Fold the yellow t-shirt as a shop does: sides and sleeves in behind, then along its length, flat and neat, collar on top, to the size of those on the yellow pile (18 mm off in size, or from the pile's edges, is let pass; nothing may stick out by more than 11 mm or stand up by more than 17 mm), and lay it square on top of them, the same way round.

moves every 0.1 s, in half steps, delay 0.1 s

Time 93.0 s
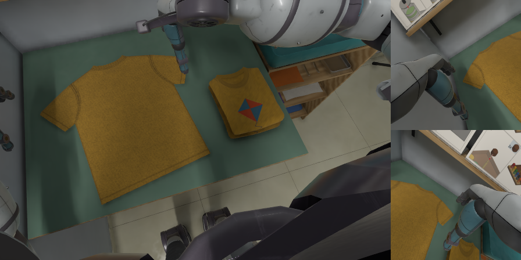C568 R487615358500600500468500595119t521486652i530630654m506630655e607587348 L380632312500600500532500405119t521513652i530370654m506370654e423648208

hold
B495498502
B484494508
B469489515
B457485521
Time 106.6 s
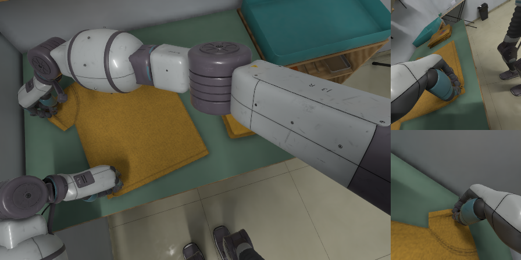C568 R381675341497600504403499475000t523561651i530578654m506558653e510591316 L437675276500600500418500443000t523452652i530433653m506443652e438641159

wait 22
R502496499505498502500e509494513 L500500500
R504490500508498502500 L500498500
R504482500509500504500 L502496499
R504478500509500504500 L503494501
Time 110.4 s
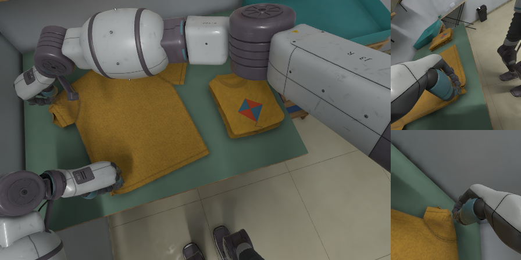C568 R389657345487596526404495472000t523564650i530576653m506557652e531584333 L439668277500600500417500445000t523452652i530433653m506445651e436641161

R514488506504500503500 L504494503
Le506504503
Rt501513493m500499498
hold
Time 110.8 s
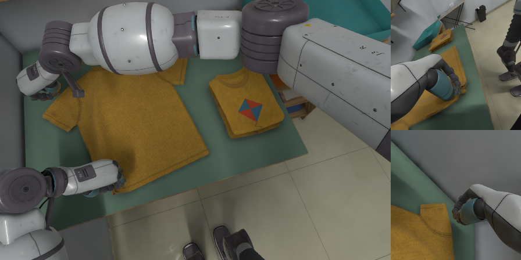C568 R392653346485595529404494472000t523564650i530576653m506557652e535583335 L440667278499600500416499446000t523452652i530433653m506445651e435642163

hold
Rt501512494m501499499
Rt501507496i499492498m500501500
R496504497497498499500t500495499i500498499m500508501
R490506494494498497500t499479503i500508501m499519503
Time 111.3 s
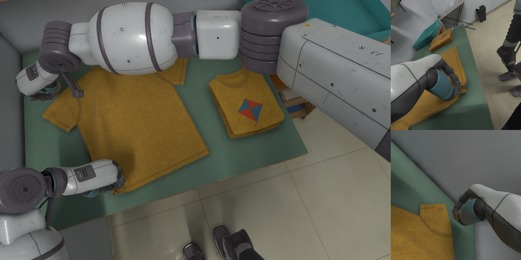C568 R392653346485595529404494472000t523564649i530577654m506558651e535583335 L440667278499600500416499446000t523452652i530433653m506445651e436642163

R486508494491498496500t498464504i500514502m499525504
R486510494491498496500
R486514494491500496500t499480501m500515500
R486516494491500496500i500502500
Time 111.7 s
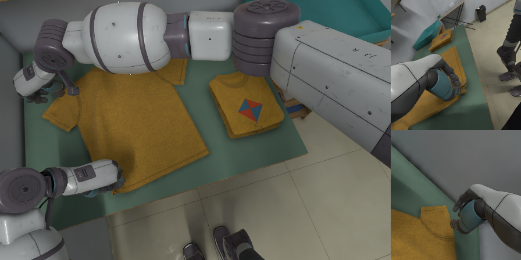C568 R389655345488597523405495470031t521534653i530588655m505581655e531583333 L440667278499600500416499446000t523452652i530433653m506445651e436642163

R486516496491498496500
R488518495490498494500i500500499
R489520497488498495500e470500482
R488522495488498495500t500500501i500499500
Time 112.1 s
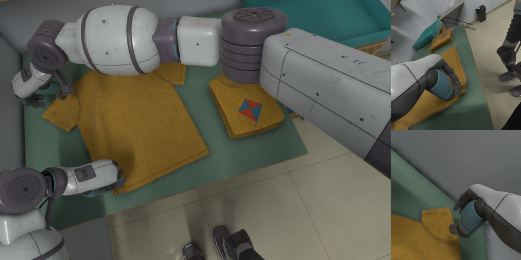C568 R387659343491598516405496470043t521526652i530590655m505590654e525585330 L440667278499600500416499446000t523452652i530433653m506445651e436642163

R490522498490498494500t500501501
R492526498490498494500
R493524499491498496500
R496524500492496498500
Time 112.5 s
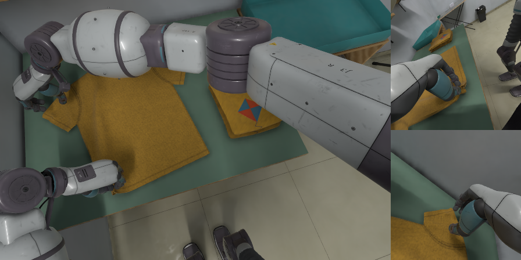C568 R385664342495600507405497469043t521526653i530589655m505590654e518586325 L440667278499600500416499446000t523452652i530433653m506445651e436642163

R496526500494496497500e472502481
R496524502495498496500e471496484
R496522500496498497500e473494483
R499520503495498498500e477496483
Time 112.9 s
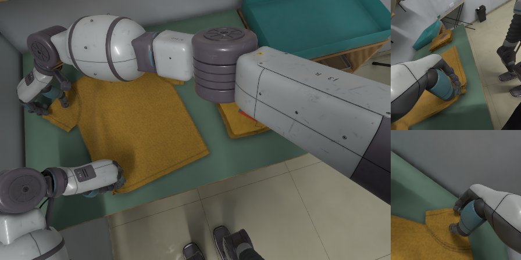C568 R384670342498600501406498466042t521527653i530589655m505590654e510586319 L440667278499600500416499446000t523452652i530433653m506445651e436642163

R500516500497498499500
R502514499
R500508500
R500508500
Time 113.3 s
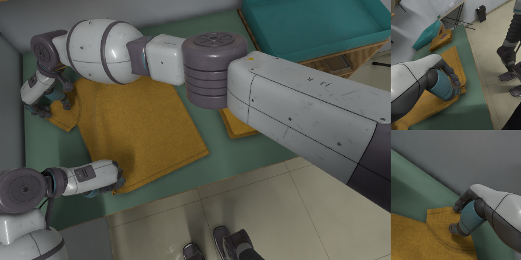C568 R384673342498600499406498465042t521527653i530589655m505590654e508587317 L440667278499600500416499446000t523452652i530433653m506445651e436642163

R500508500
R500506500
R500506500
Ri499500499
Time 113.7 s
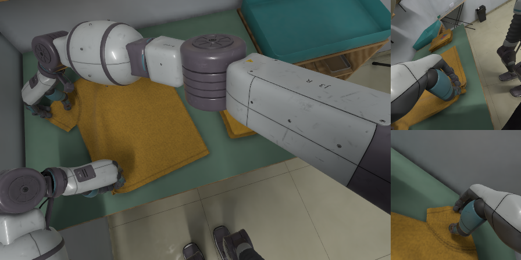C568 R384674342498600499406498465042t521527653i530589655m505590654e507587317 L440667278499600500416499446000t523452652i530433653m506445651e436642163

hold
hold
hold
R503506501502500499500t500503500i500498501m501498501
R503508501501500497500t500505500i500497501m501496501
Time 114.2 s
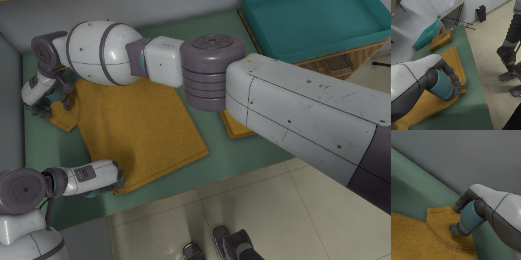C568 R384674342499600500406499465042t521527653i529589654m505590654e507587317 L440667278499600500416499446000t523452652i530433653m506445651e436642163

R504508503t500505500i500496500m500495500
R506508503t500505500i500493500m500494500
R509508504t500505500i500493500m500494500
R509508504t500505500i500493500m500494500
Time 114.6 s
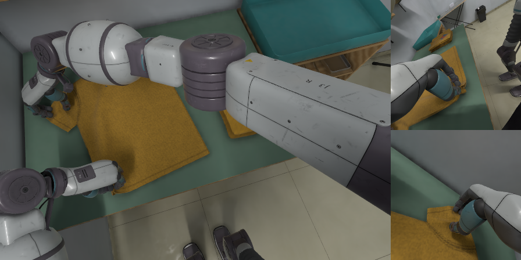C568 R384674342499600500406499465032t521532654i529586656m506584655e507587317 L440667278499600500416499446000t523452652i530433653m506445651e436642163

R509508504t500505500i500498499m500494500
R509510504501500497500t500505500m500494500
Rt500506499m500494499
R506508503t500506500m500494500
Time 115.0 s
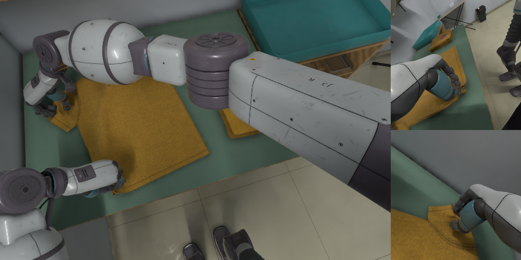C568 R385674343499600500406499465024t521537654i529585655m506578655e508587318 L440667278499600500416499446000t523452652i530433653m506445651e436642163

R509508504t500506500m500494500
R509508504t500506500m500495500
R507510505t500507499m500494499
R506510503t500507499m500499499
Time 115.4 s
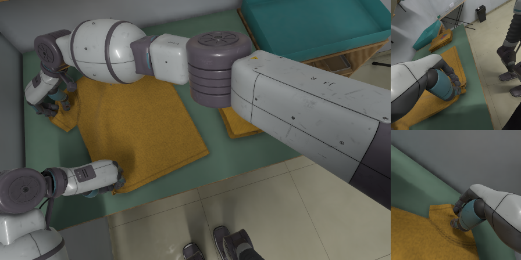C568 R386674343500600500406500465017t521541654i529584655m506573655e510587319 L440667278499600500416499446000t523452652i530433653m506445651e436642163

R506510503
R506510503t500506500
Rt500505500
Rt500506499
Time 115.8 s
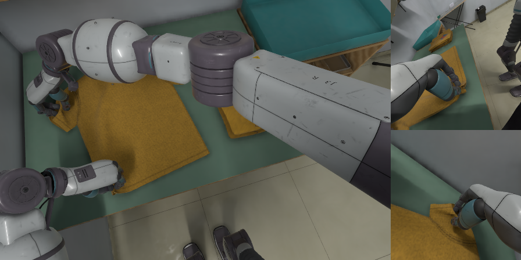C568 R387674343500600500406500465012t521546654i529585655m506573654e511587319 L440667278499600500416499446000t523452652i530433653m506445651e436642163

Rt500507499
Rt501510497i500494499m500497499
Rt502519493i500487497m500494498
Rt503525489i500482495m501491497
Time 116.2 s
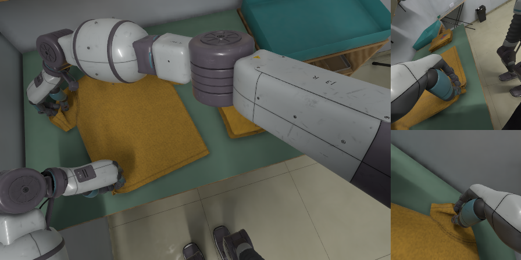C568 R387674343500600500406500465004t522553653i529584654m506572654e511587319 L440667278499600500416499446000t523452652i530433653m506445651e436642163

hold
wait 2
Rt501515493
hold
R505504502503500501500
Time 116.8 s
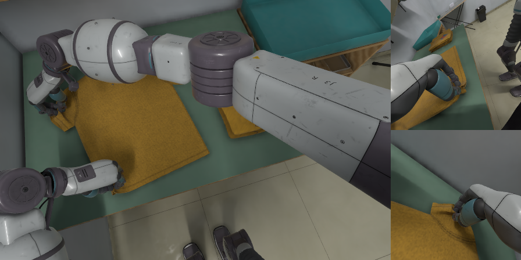C568 R387675343499600500406500465000t523560650i530578653m506570654e511588319 L440667278499600500416499446000t523452652i530433653m506445651e436642163

R505498502508500502500
R507492501512500505500
R507486501512500505500
R506482499509500504500t501516493e528486526
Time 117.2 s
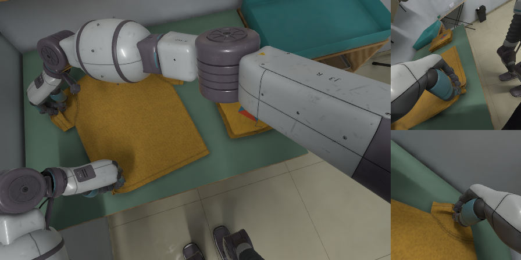C568 R388674344497600505406499465000t523560650i530578653m506570654e515588322 L440667278499600500416499446000t523452652i530433653m506445651e436642163

R504480500509500504500
R507482501509500504500
R509482500507500505500m500493497
R511478503507500505500
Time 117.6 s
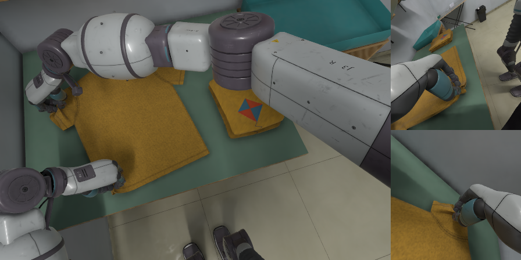C568 R389670344494599513406499465000t523560650i530578653m506570654e521585328 L440667278499600500416499446000t523452652i530433653m506445651e436642163

R511478503509500504500
R514480504509500504500i500488496
R514480504507498505500
R514476506506500503500
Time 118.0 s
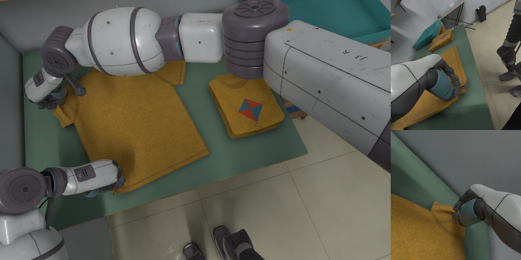C568 R392664345490597520406498465000t523560650i530579653m506569654e529582333 L440667278499600500416499446000t523452652i530433653m506445651e436642163

R514476506506500503500
R517478507506500503500e528482519
R520480508506500503500e530484518
R521478509506500506500e532488517
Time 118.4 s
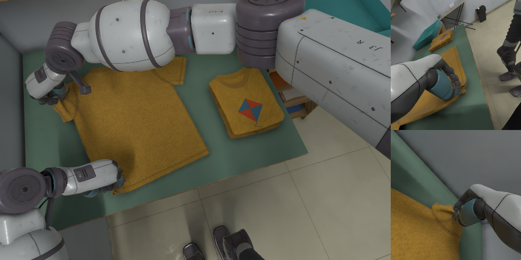C568 R395659347487596526406497465000t524560650i530579653m506569654e535578337 L440667278499600500416499446000t523452652i530433653m506445651e436642163

R524480510504500507500
R520486508503500505500
R509494504
hold
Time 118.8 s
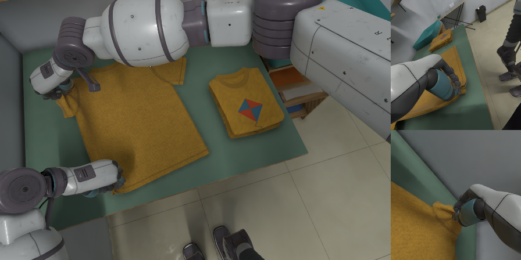C568 R399655349483594529407494465000t524560650i530579653m506569654e541577340 L440667278499600500416499446000t523452652i530433653m506445651e436642163

hold
hold
hold
hold
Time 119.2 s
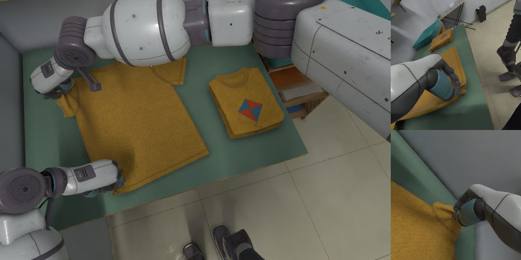C568 R399655349483594529407494465000t524560650i530579653m506569654e541577340 L440667278499600500416499446000t523452652i530433653m506445651e436642163

hold
R500500500
hold
R509494504501500502500 L506494503498500505500
R521486509503500505500 L515486508498502508500
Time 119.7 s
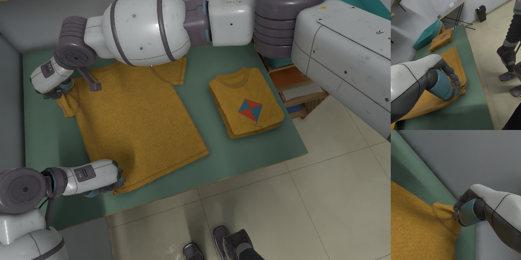C568 R399655349483594529407494465000t524560650i530579653m506569654e542577340 L440667278499600499416499445000t523452652i530433653m506445651e436642163

R527484513502500508500 L518484508498502510500
R530486514499500507500 L517490507498502510500
R530490514499500507500 L514494506498502510500
R528488514498500510500 L512494505498502510500
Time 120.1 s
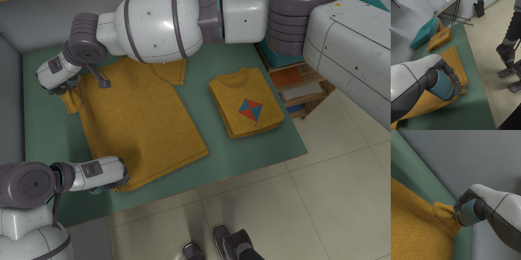C568 R405651352478593530407490465000t524560650i530579653m506569654e551577343 L444664279491600498416492447000t523452652i530434653m506445651e434642166

R530494514498500508500 L512496505498500510500
R531494515496500509500 L514496506499500512500
R532498517496500509500e540500508 L514498506500502513500
R531500515496500509500 L514500506500500513500
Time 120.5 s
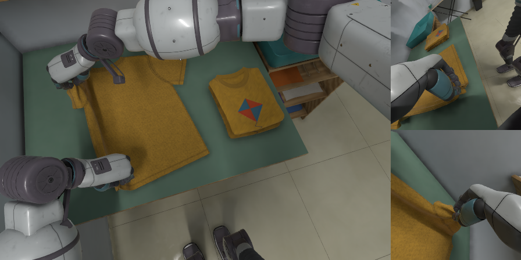C568 R411649355472592528408482465000t524560650i530579653m506569654e561578344 L446663281483598498416484447000t523452652i530434653m506445651e434642168

R529502516493500508500 L514500506500500513500
R529504516493500508500 L514500504500500513500
R529506516493498508500 L514502504500500513500i499514495
R530510514492498506500 L514504504500500513500
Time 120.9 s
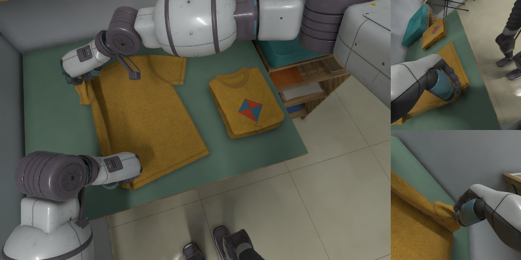C568 R418650358466591524409475466000t524560650i530579653m506569654e569580344 L448663282473596498419476447000t523452652i530434653m506445651e434643169

R528510514492500506500 L512504505500500513500t501479492
R526514515490500507500 L512504505500500513500
R524516515489498506500 L512506505499500512500e511506508
R523518513491498505500 L512506505499500512500
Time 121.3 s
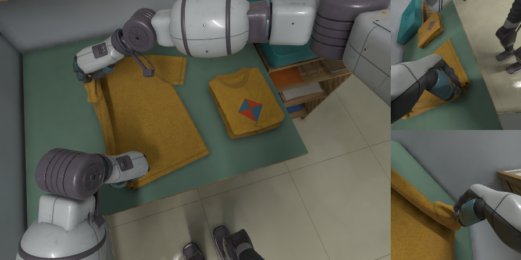C568 R423652361462590519411469467000t524560650i530579653m506569654e574584343 L450664283464593498421468447000t523452652i531434654m506445651e434643171

R523516513491498505500 L512508505501500511500
R522520511490498503500 L511508503501500511500i499514494
R519520510490498503500 L508508502498498510500
R516520509490496503500 L506508503498498508500
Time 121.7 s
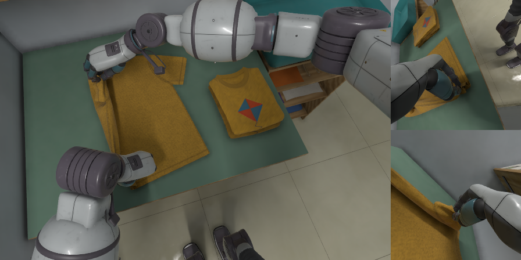C568 R428656363458590511413463468000t523560650i530578653m506569654e578593338 L453666284455589498425461447000t524452652i531434654m506446651e436644173

R516522512489496501500 L506510503499500507500i498514494
R514522509489498501500 L508510502499500507500
R513522507491498500500e495516491 L506510503498500505500
R511522508491496500500e491512491 L506510503497500504500
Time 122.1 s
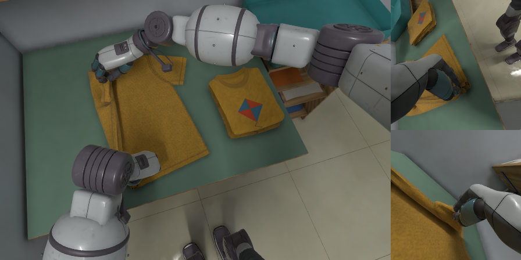C568 R431660365457590503414460469000t523560650i530578653m506569654e578597335 L454667284451587497427457447000t523452652i530434654m506446651e437645174

R509520509490496498500e486512491 L505508502497500504500
R508522507490496498500e485512492 L505508502497500504500
R506522503490496498500 L503510501
R506518506492496498500 L501510502498500501500
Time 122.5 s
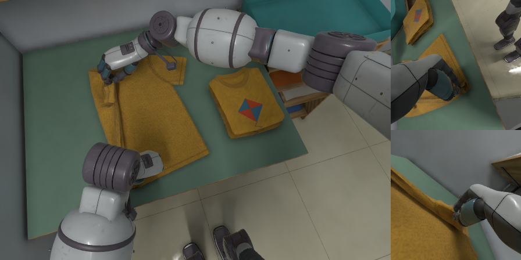C568 R434666366457590494415458469000t523560650i530578653m506569654e575601333 L455669285448585495429453448000t523452652i530434654m506446651e438645176

R504516507491496496500 L503508501498500501500
R502518504491496496500 L503508501
R502518504490494494500 L501506502
R502514504490494494500 L500506500
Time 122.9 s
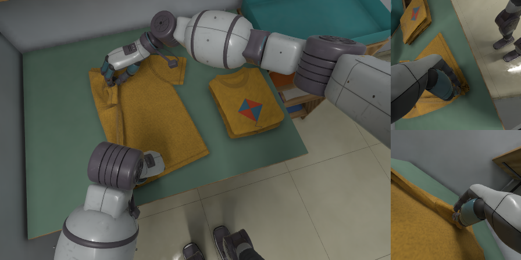C568 R435669367460591487415458469000t523560650i530578653m506569654e569602332 L455671285448585494429452448000t523452652i530434654m506446651e438645176

R501506502491496496500
hold
R500500500
hold
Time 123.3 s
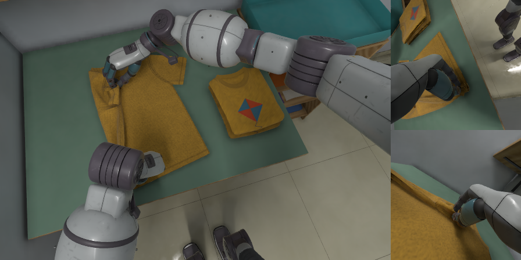C568 R435671367462591481415458469000t523560650i530578653m506569654e566601332 L455672285448585494429453448000t523452652i530434654m506446651e438645176

Lm500502499
R497500499504500495500t500509495i499490497m500496498 L500500500502502495500t501484494i500510496m500497501
R498500501508498489500t499493501i499495500m500503500 L500500500502504487500t499497498i500498499m500487502
R500498500508498485500t498480503i500500501m500509501 L500500500504504482500t499509501i500489501m500478504
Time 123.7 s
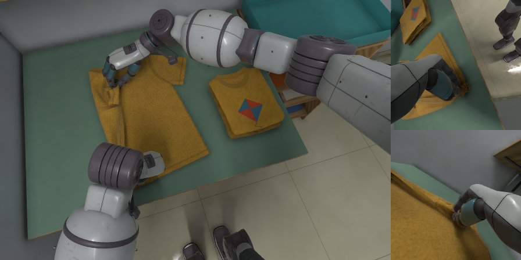C568 R435671367463591482414460469000t523560650i530578653m506569654e566601332 L456672285449586495428454449000t523452652i530434654m506445651e438645175

R499500498508498482500t498477503i500502501m500511501 L497500499506504477500t498512502i500487501m500484502
R499500498510498481500t499482502 L497500499506504474500t499512502i500489501m500487501
R497500499510498481500t500492500m500503500e487460523 L498500501506504474500t500505500i500496500e504498478
R498500501510498481500t500499500 L498500501506504474500t500501500
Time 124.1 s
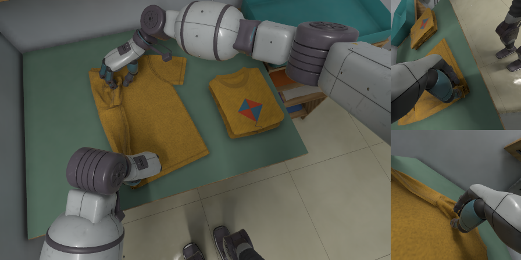C568 R435671367477597489410475465022t521537653i530579654m506580654e564593337 L456672285466594500419471450020t521463653i530421654m506423654e437644170

R498500501511498478500 L498500501506506474500
R497500499511498478500 L497500499507506476500
R497500499510498481500 L497502499507504476500
R499502498510498481500 L497502499505504475500
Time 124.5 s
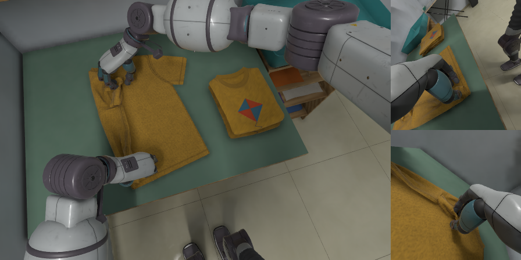C568 R435672367493600496408492462022t521537653i530579654m506580654e559585341 L457672286485599506413489452022t521463653i530421654m506421654e437643166

R500500500510498481500 L498500501506504477500e507500492
R497500499508498482500 L498502501505504479500
R499502498508498485500 L500502500505504479500
R500502500506498490500 L497502499
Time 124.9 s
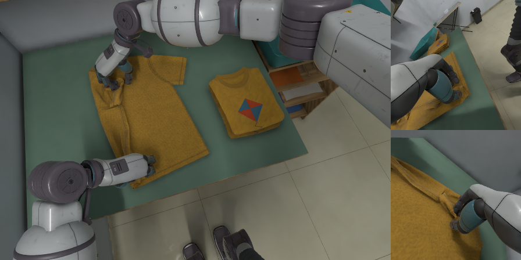C568 R436672367507600503408507461022t521537653i530579654m506580654e553580342 L457673286502599510411507455022t521463653i530421654m506421654e438643164

hold
L500500500500500500500
L503500501
hold
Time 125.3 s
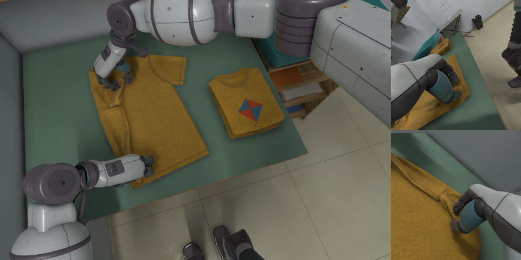C568 R436672367509599505409511460022t521537653i530579654m506580654e552579342 L457673286506599511411510456022t521463653i530421654m506421654e438643164

hold
R499500498
R502500499500502500500
R508500502500504500500 L506502503
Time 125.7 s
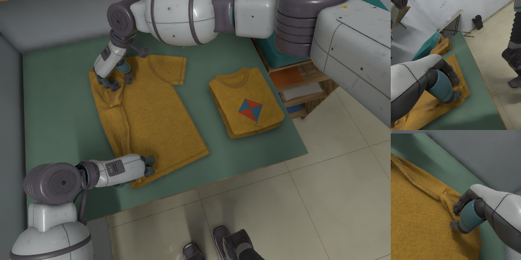C568 R436672367509599505409511461022t521537653i530579654m506580654e553579342 L457673286506599511411510455022t521463653i530421654m506421654e438643164

R512500505500506500500 L512502505501500497500
R514502506501508502500e520492508 L514500506
R515502508501508502500 L514500506
R516500509503508501500 L515502508
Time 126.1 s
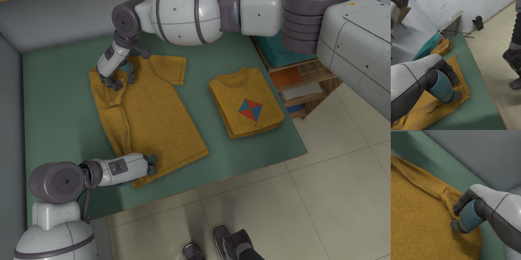C568 R439672369509599505407510466022t521537653i530579654m506580654e557578344 L460673287507599511411511456022t521463653i530421654m506421654e439644165

R515500508503510501500 L515502508t501500499
R514500506501510502500 L513500507
R515500508501508502500 L513500507
R514500506503508501500 L513502507501500497500e514506504
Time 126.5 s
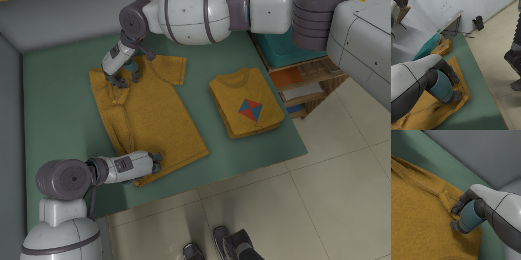C568 R442672370509599506404510472022t521537653i530579654m506580654e561577345 L463673289507599511411511455022t522463653i530421654m506421654e441645167

R512500505 L511502503e514506504
R506500503500502500500 L505500502t500500501
hold
hold
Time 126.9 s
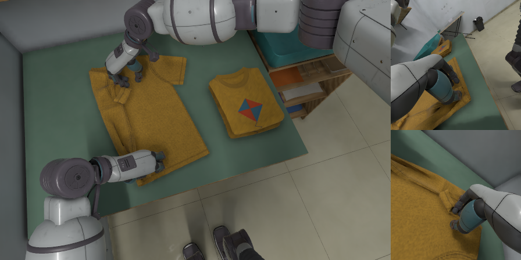C568 R444672371508599506404510475022t521537653i530579654m506580654e564576345 L464673289508599512411512455023t521464653i530421654m506421654e442645167

Lt500499500
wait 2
R502494499505504504500t500496500i500503500m500503500 L500486500500498504500t500503500i500497500m500496500
R504488495507506510500t500493500i500507500m500506500 L499472498501496506500t500507500i500493500m500493500
R506482494508508511500m500506500 L499466498502492508500t500507500
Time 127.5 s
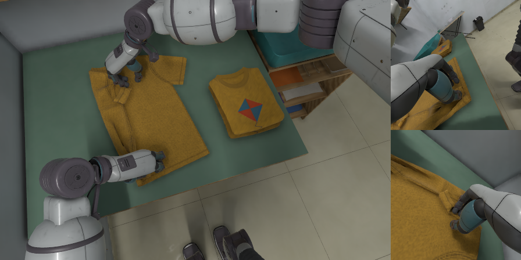C568 R444672371507599508403508477025t521535653i530581654m506581654e567575346 L464671289506599512412511455026t521465653i530419654m506419654e442645167

R510482493509508513500 L499470498501490506500t500504500
R508480494510510515500 L496474497500486504500
R508482494509514513500 L495478496498484501500
R508480494506518511500e531486504 L494480497499482498500e525504491
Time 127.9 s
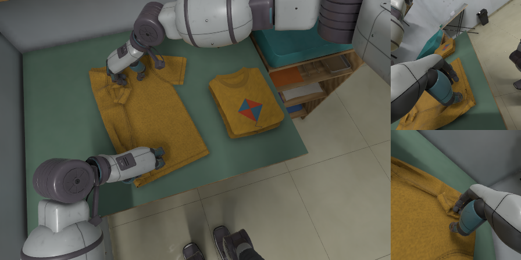C568 R445667370498599515401500485035t521530653i530586654m506586654e576573347 L463665289501599512416507447036t521470653i530414654m506414654e443645165

R506478494499522507500 L492478498499480498500
R509476495496526505500 L491478496498478501500
R511482494496528505500 L490480494498476501500
R512480496497528504500 L488482495499476498500
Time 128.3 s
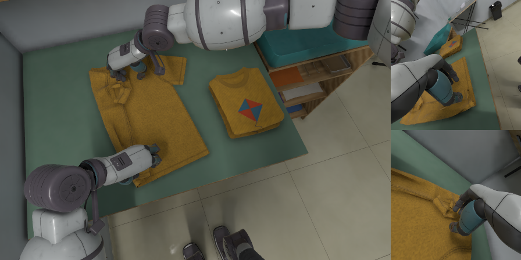C568 R446663368495599516400495500035t521530653i530586654m506586654e580572347 L462660288500599512423507436036t521470653i530414654m506414654e447646164

R510476497498528505500 L488482495500478500500
R510476497498528505500 L486484494498478501500
R514480497497528504500 L485484492499476498500e529504491
R512480498497528504500 L483486493499476498500e533506489
